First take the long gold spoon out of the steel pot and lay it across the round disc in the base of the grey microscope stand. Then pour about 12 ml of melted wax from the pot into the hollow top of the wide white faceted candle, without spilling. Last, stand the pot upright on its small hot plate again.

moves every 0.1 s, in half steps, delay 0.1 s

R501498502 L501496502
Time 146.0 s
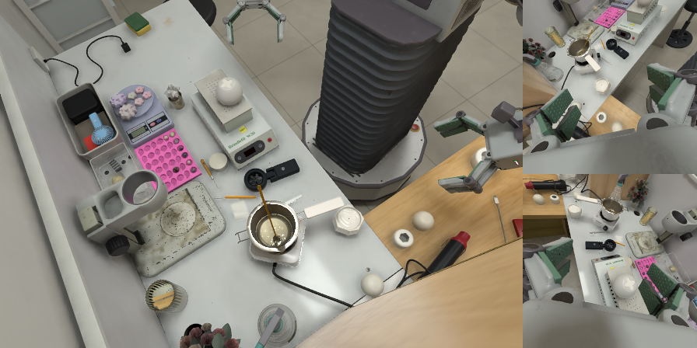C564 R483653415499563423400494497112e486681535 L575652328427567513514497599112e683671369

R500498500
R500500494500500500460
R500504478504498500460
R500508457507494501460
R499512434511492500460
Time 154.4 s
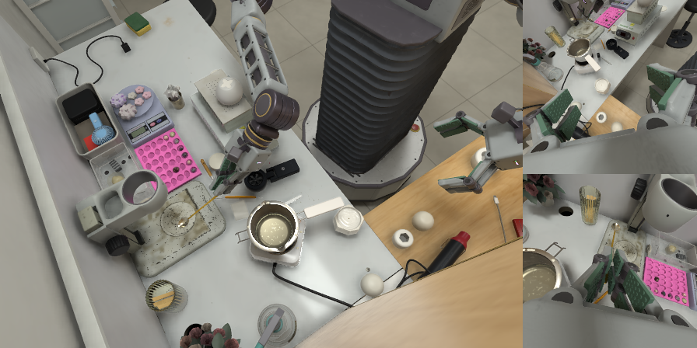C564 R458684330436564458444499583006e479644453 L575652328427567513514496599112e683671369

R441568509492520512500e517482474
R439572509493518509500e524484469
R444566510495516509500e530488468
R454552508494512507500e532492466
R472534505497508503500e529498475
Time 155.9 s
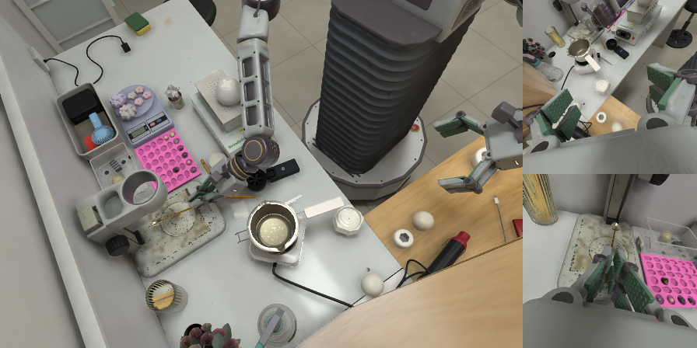C564 R438710331422553468462500592006e489640442 L575652328427567513514496599112e683671369

R499522503e526512483
R500514504
R500506504
hold
R501498504
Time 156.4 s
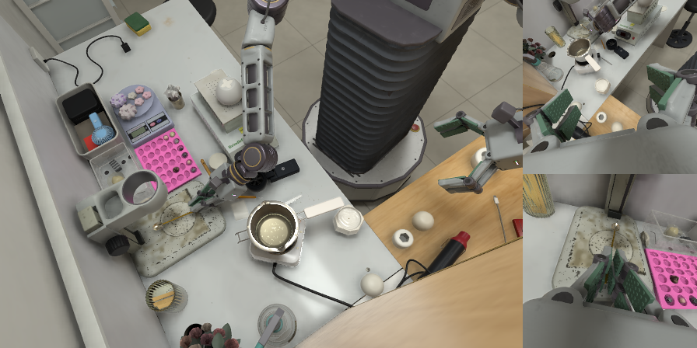C564 R437715330422554468462500592006e492642441 L575652328427567513514496599112e683671369

hold
hold
R500496504498500501516
hold
hold
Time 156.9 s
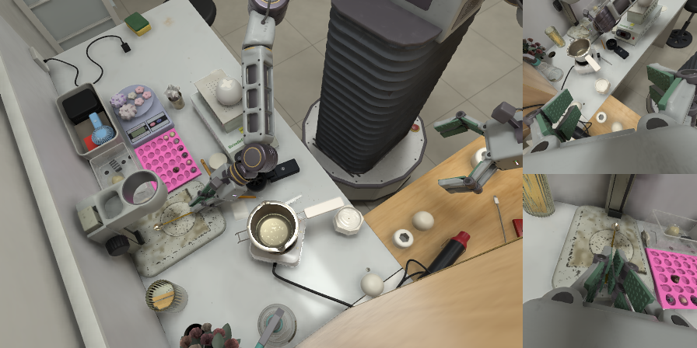C564 R438715330422553467461500592014e492642441 L575652328427567513514496599112e683671369

hold
hold
hold
hold
hold
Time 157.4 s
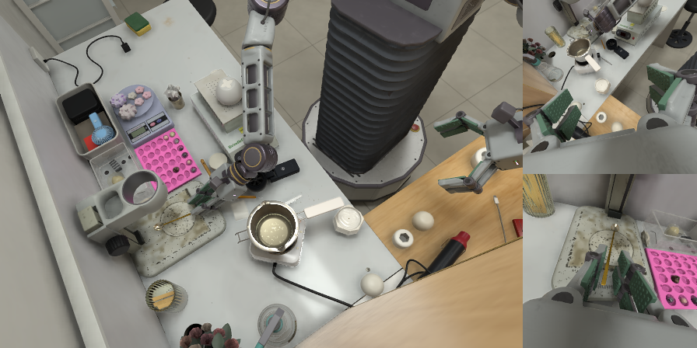C564 R437715330422553467462500592022e492642441 L575652328427567513514496599112e683671369

hold
hold
hold
R503492503 L497498503
R506488504 L492502501499498498460
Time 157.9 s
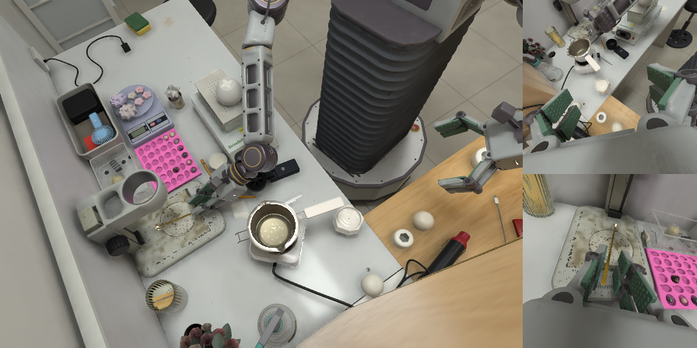C564 R438715330422553467462500592022e492642441 L575652328427567513514496599112e683671369

R512476508 L478508500499494496460
R520462512501498497540 L465514499500492494460
R530444516502496495540 L451520496499488492460
R540432520504494494540 L443524493499486492478
R550422523505492491529 L441526491499486492500
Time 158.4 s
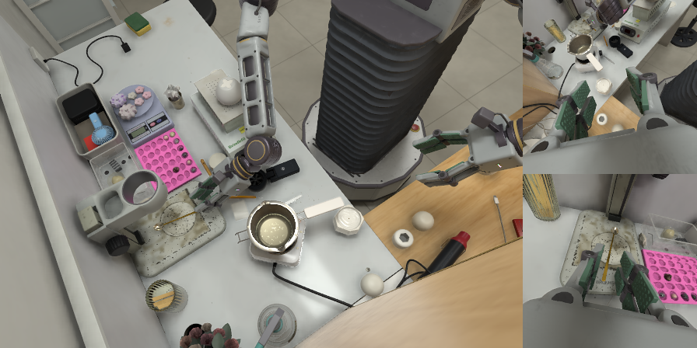C564 R443707333424555466460501592048e483633446 L566656327430571508507496600052e683665363

R553418526506490489500 L439528492499486492500
R551420529506488489500 L439526494499486492500
R548428533506484489500 L442526495499486492500
R536440537507482491500e464454540 L448522495499486492500
R527450541506480493500 L455520494499488492500
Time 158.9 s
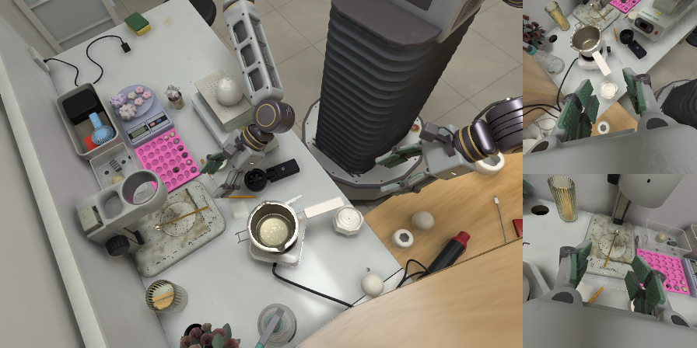C564 R456688339433563461450500586068e471619457 L551664324436577500495496600052e678652350

R523458542505478496500 L457518496498490494500e452508472
R523460553503474497500 L450524494500488494500e428558481
R525454563503468497500 L442526495499486492500e408574485
R526452569505464496500 L436526496498486490500e405556484
R526450571505464496500 L436526496498486490500
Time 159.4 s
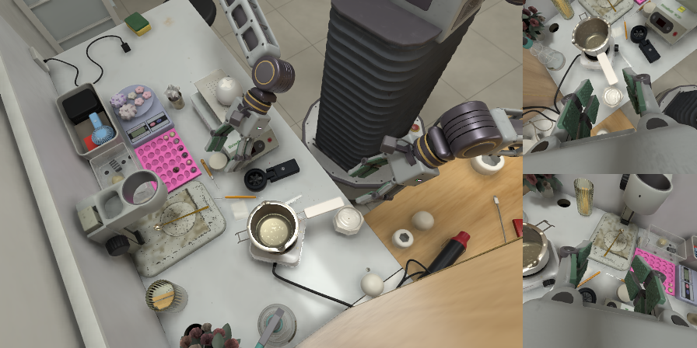C564 R462677352446567449431499572068e461610476 L538671322442581493484497599052e661661344

R526452569503464497500e474466592 L438528495498486490500
R527454567503464497500 L440528496499486492500
R524460559503468497500 L448524495499486492500
R520466550503474497500 L457518496500488494500
R512478534504484499500 L471510497499492496500
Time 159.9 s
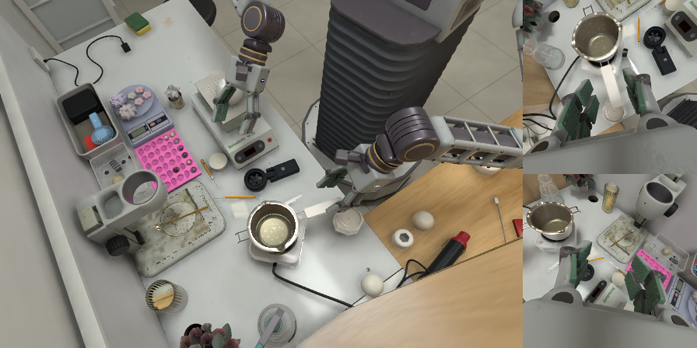C564 R469666369465570437412500548068e456603499 L523679320451586486472500596052e642667342

R506486519502490499500 L485506500499496498500
R503494507
R503496503
hold
hold
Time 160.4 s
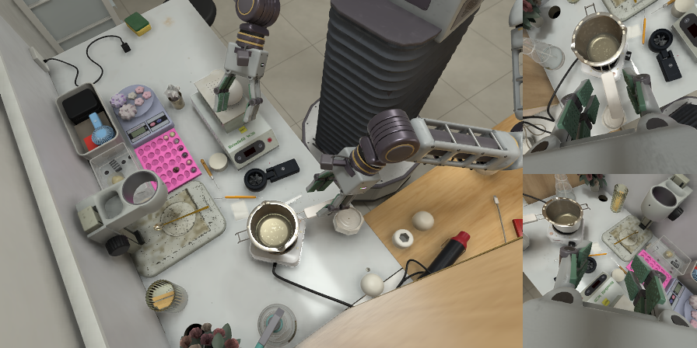C564 R470664372470571436410500543068e456603502 L519681319452587485469500595052e639667342

L501496502
hold
hold
L501494504
hold
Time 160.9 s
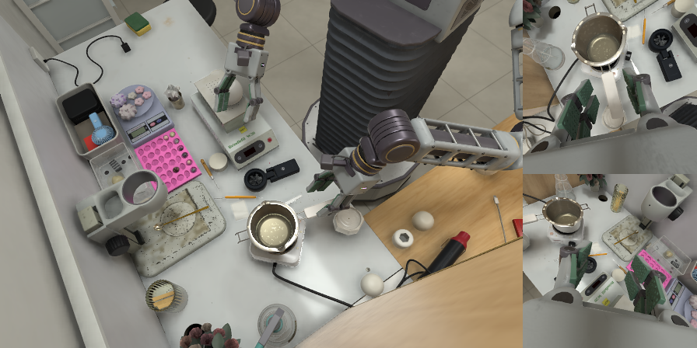C564 R470664372470571436410500543068e456603502 L519680319452587485469500595052e639667342

hold
L501496502
hold
L501496502499500498500
L501498502500500496500
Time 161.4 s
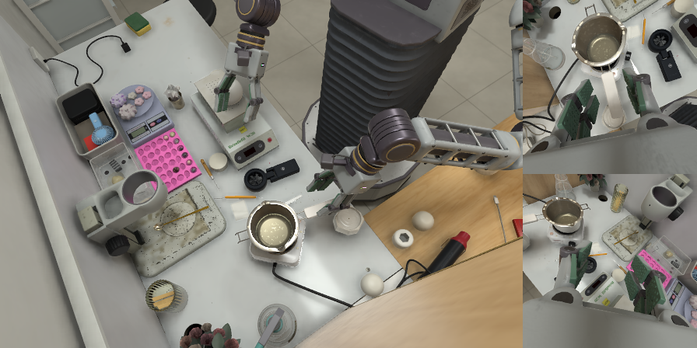C564 R470664372470571436410500543068e456603502 L519680319452587485469500595052e639667342

L498502501501500493500
L496510500505500485500
L493514499506500478500
L491518499509500473500
L491522499510500470500
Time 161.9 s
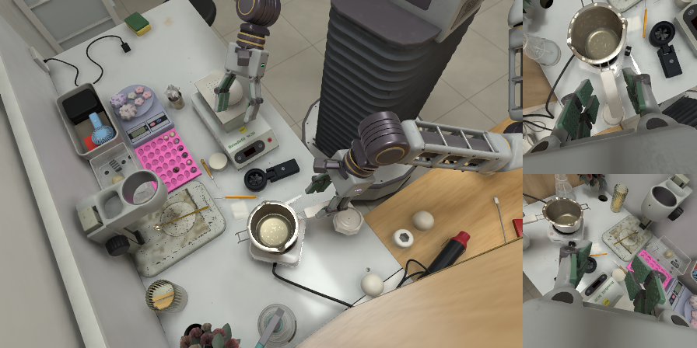C564 R470664372470571436410500543068e456603502 L518683319464592488469500595052e630666340

L490522497510500470500
L493520499509500473500
L494520500507500480500
L496520500504498488500
L497520499
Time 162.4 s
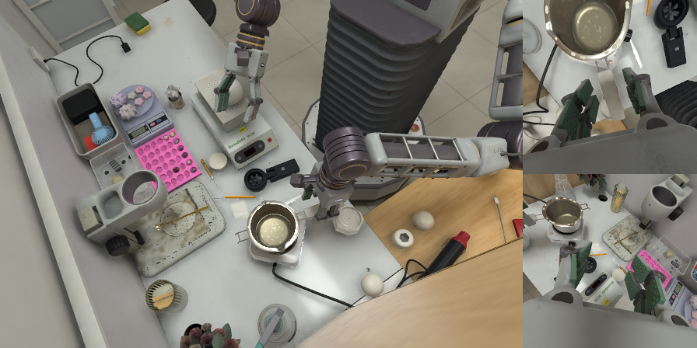C564 R470664372470571436410500543068e456603502 L516689318485599496469500595052e618663340

L498514501499500498500
L499508503
L501502502
hold
hold
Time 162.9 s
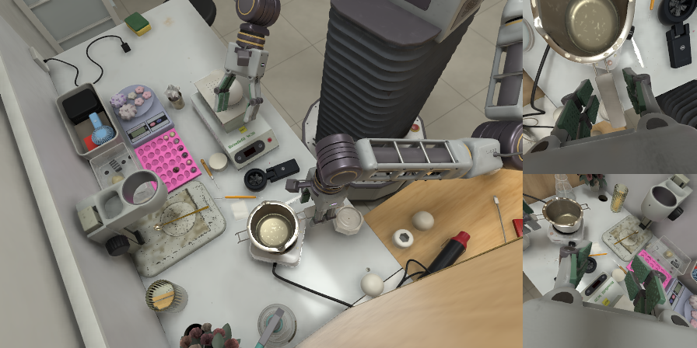C564 R470664372470571436410500543068e456603502 L515693317487599496469500595052e617664340

L501496502500500500460
L501498502500500500460
L501498502500500500460
L501498502500500500468
hold
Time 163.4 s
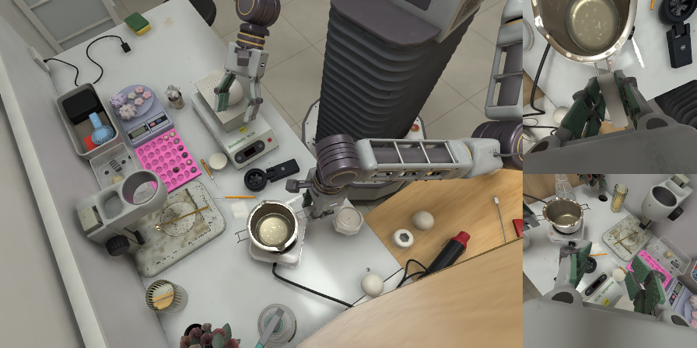C564 R470664372470571436410500543068e456603502 L515693317487599496469500595026e617664340

hold
hold
hold
L501496502
L501494502
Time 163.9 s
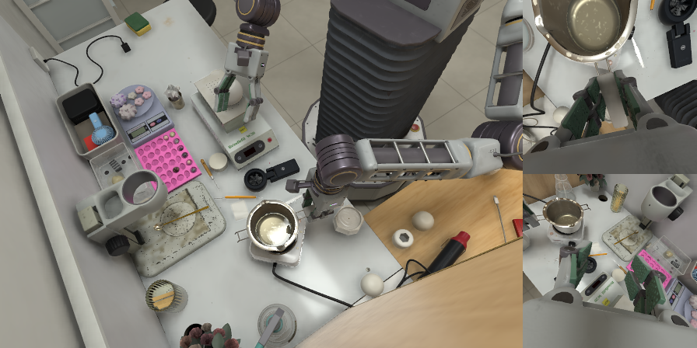C564 R470664372470571436410500543068e456603502 L515693317487599496469500595026e617664340

L503488501
L504484499498502501500
L507478495496504501500
L512476493494506502500
L521472487491510504500
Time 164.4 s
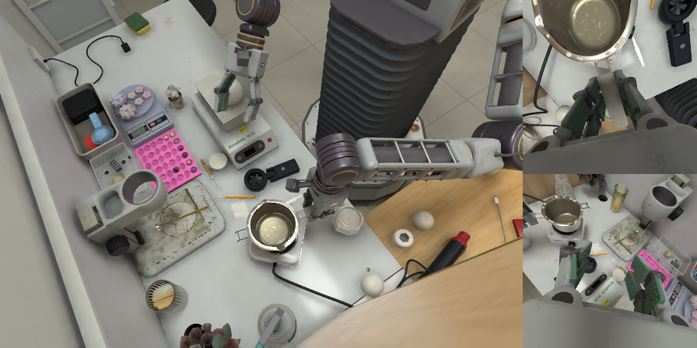C564 R470664372470571436410500543068e456603502 L516690316488599495471502596026e618662339

L527474483487516505500
L536478477485520506500e538494493
L541484473484522504500
L542486470483524505500
L544488470482524503500
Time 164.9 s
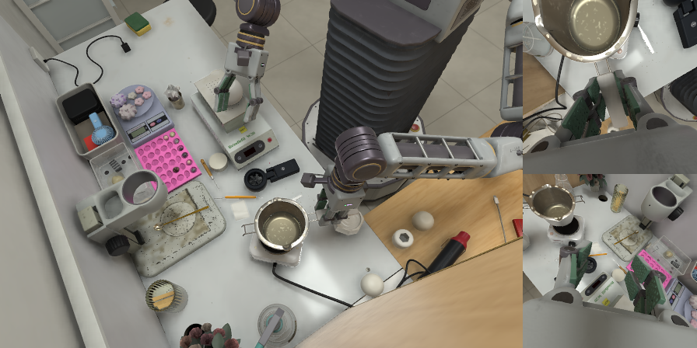C564 R470664372470571436410500543068e456603502 L524686311483597485487512598026e630660337

L542490470483524505500
L540492471483524505500
L539496474484526504500
L535498475486526501500
L532500477486524501500
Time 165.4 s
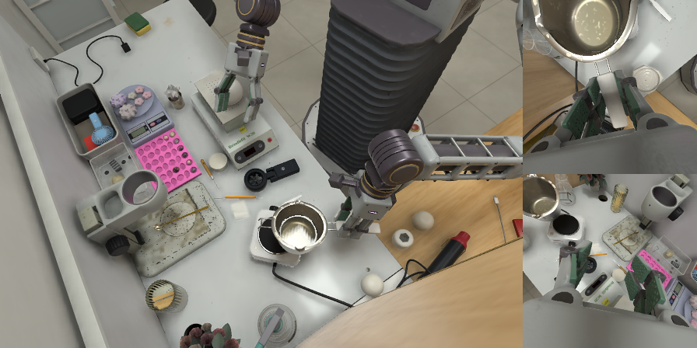C564 R470664372470571436410500543068e456603502 L535685303476594476509527596026e645655336

L528502478488524503500
L527504481488524503500
L529504480488524503500
L529504480488524503500
L528504478488524503500
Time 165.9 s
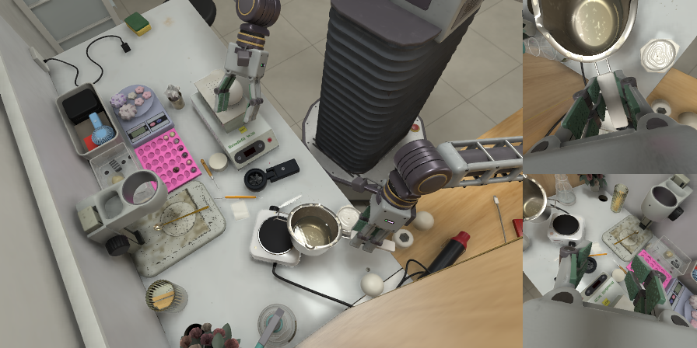C564 R470664372470571436410500543068e456603502 L542687297469591471529538588026e657650338

L527506481487524501500
L525504481489524500500
L524504484490522502500
L522504485489520504500
L520506490489516504500
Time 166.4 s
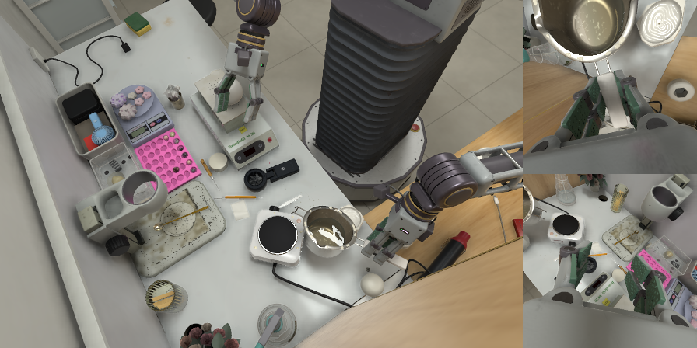C564 R470664372470571436410500543068e456603502 L548689291462588470546546576026e667644339

L517502493489512504500
L512500497490508506500
L507500501490506508500
L506500504492502507500
L504500505493500505500
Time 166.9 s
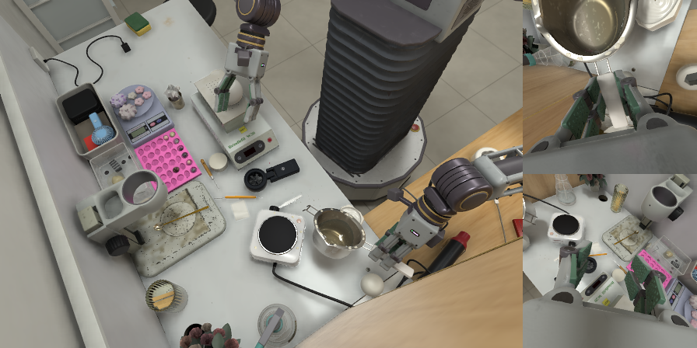C564 R470664372470571436410500543068e456603502 L551691290456583465551555566026e673639341

L502498506495500504500
L500498506498500505500
hold
L501494502499500503500
hold
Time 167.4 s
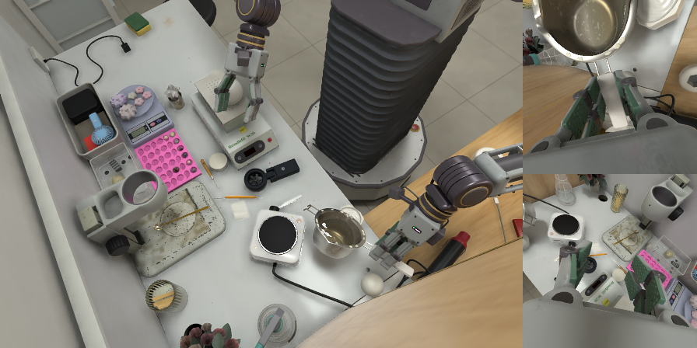C564 R470664372470571436410500543068e456603502 L552692290454580463549558565026e674638342

hold
L501496504
hold
hold
hold
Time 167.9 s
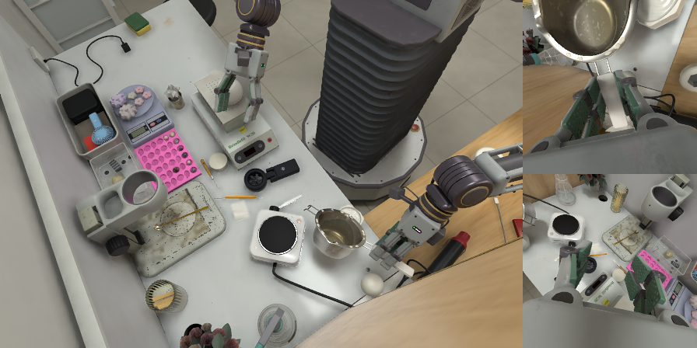C564 R470664372470571436410500543068e456603502 L552692290453580462549559564026e674638342

hold
hold
hold
hold
hold
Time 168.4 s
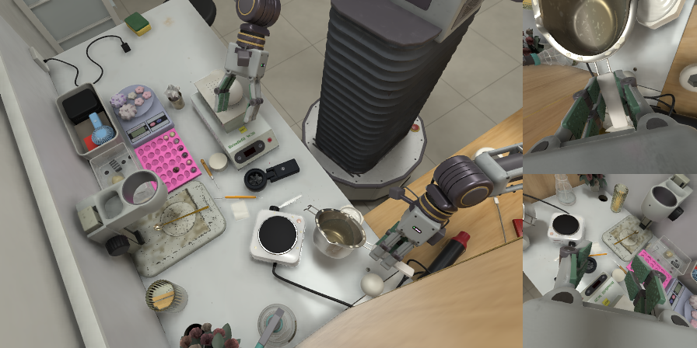C564 R470664372470571436410500543068e456603502 L552692290453580462549559564026e674638342

hold
hold
hold
hold
hold
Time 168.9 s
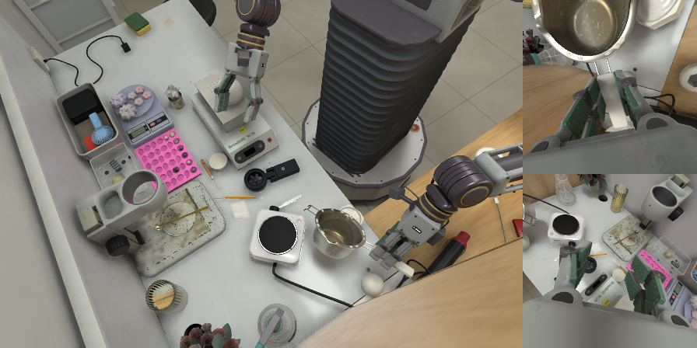C564 R470664372470571436410500543068e456603502 L552692290453580462549559564026e674638342

L501496504499500503500
L502498506497500503500
L503500507497500503500
L503500507497502503500
L503500507495502504500
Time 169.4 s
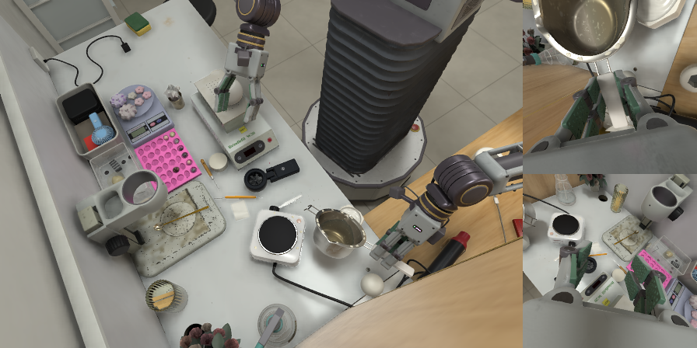C564 R470664372470571436410500543068e456603502 L552693291452579461548561563026e676637342

L505500507495500504500
L506502509496500506500
L504502509496500506500
L503500507495500504500
L503500507495500504500
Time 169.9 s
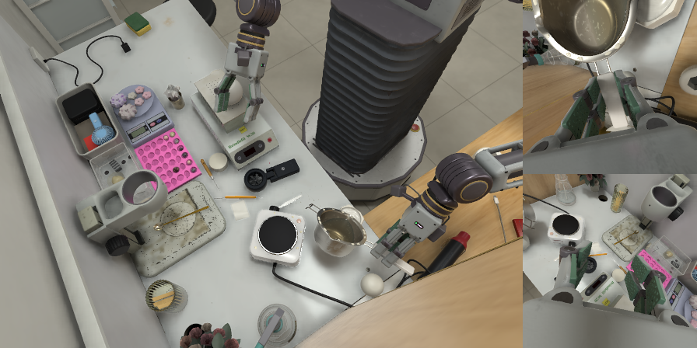C564 R470664372470571436410500543068e456603502 L553694292450575458546565560026e678634343

L505500507495500504500
L505500507495500504500
L502498506
L500498506499500503500
L501496504499500503500
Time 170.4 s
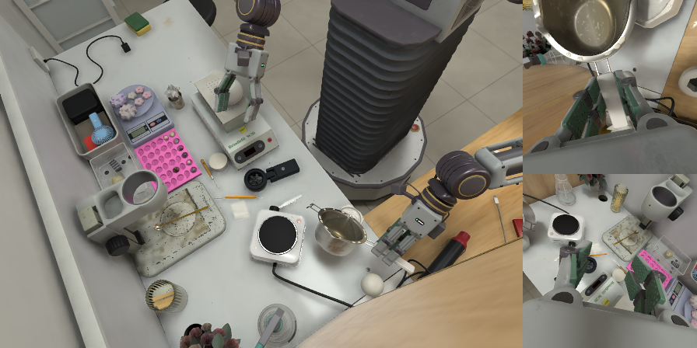C564 R470664372470571436410500543068e456603502 L554695293448573455545568558026e679633344

hold
L501494502499500503500
hold
L501496504499500503500
hold
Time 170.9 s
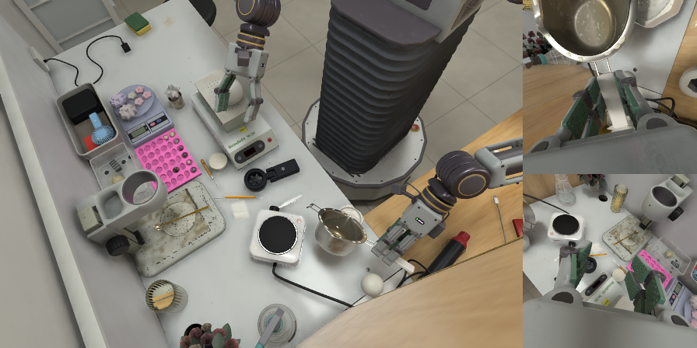C564 R470664372470571436410500543068e456603502 L554695293448572454544569557026e679632344

hold
hold
hold
hold
hold
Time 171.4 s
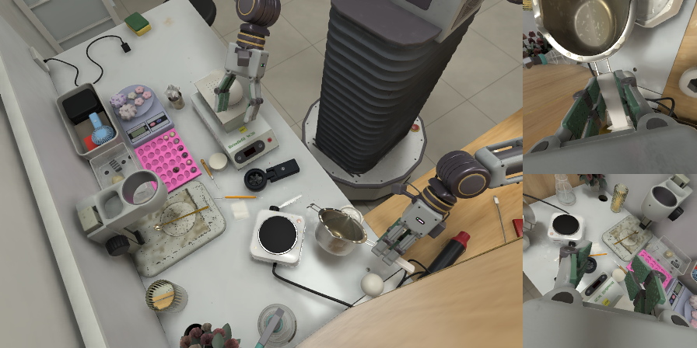C564 R470664372470571436410500543068e456603502 L554696293447572454544569557026e679632344

hold
hold
hold
hold
hold
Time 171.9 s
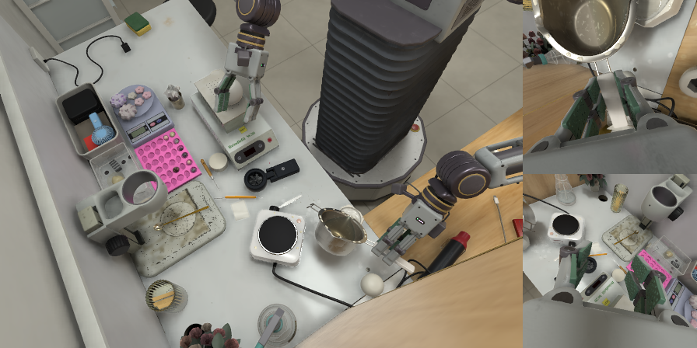C564 R470664372470571436410500543068e456603502 L554696293447572454544569557026e679632344

hold
hold
hold
hold
hold
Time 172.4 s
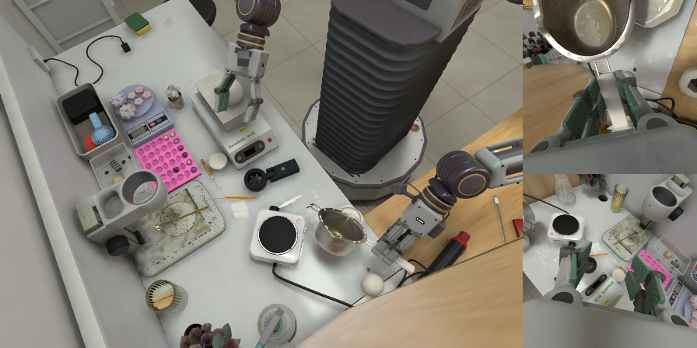C564 R470664372470571436410500543068e456603502 L554696293447572454544569557026e679632344

hold
hold
hold
hold
hold
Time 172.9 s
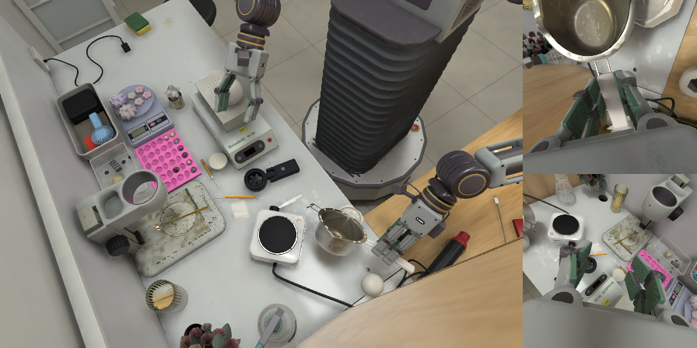C564 R470664372470571436410500543068e456603502 L554696293447572454544569557026e679632344

hold
hold
hold
hold
hold
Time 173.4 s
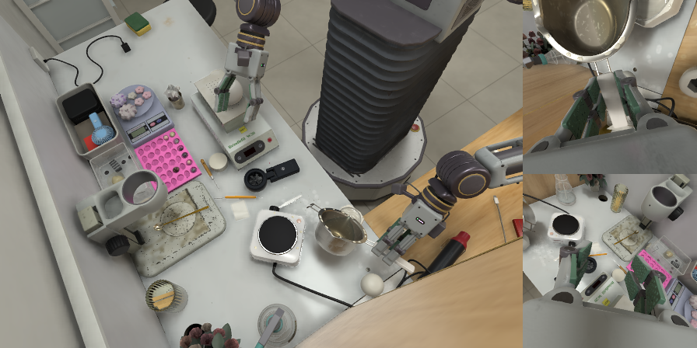C564 R470664372470571436410500543068e456603502 L554696293447572454544569557026e679632344

L500494504499500503500
hold
L501496504499500503500
hold
L501496504499500503500
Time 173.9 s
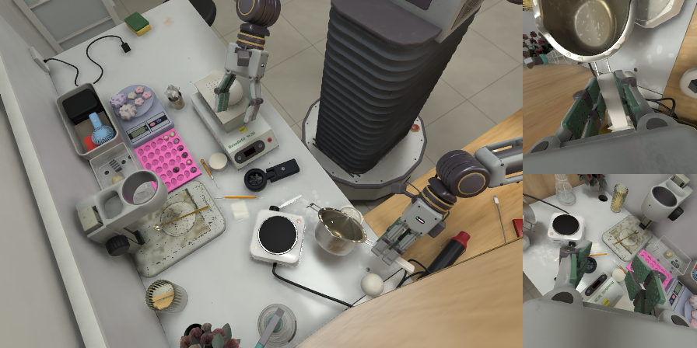C564 R470664372470571436410500543068e456603502 L554696293447571453544570556026e680632344

hold
L501496504499500503500
hold
hold
hold
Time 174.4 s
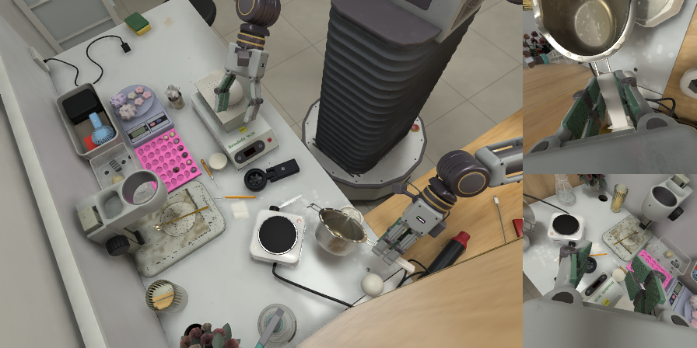C564 R470664372470571436410500543068e456603502 L554696293446570453543571556026e680631344

hold
hold
L500494504
hold
hold
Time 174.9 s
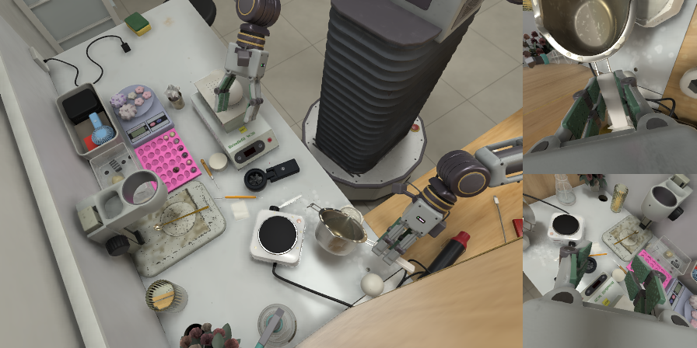C564 R470664372470571436410500543068e456603502 L554696293446570453543571556026e680631344

hold
hold
hold
hold
hold
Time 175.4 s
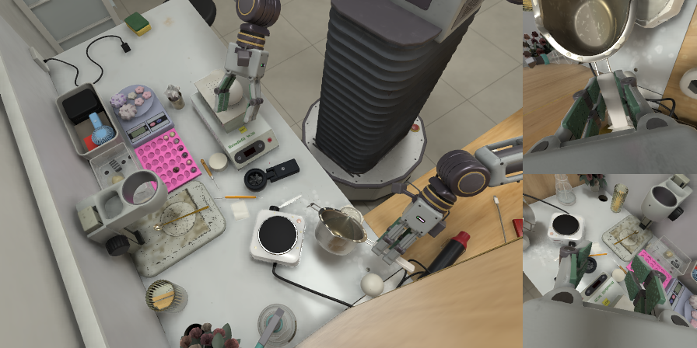C564 R470664372470571436410500543068e456603502 L554696293446570453543571556026e680631344

hold
hold
hold
hold
hold
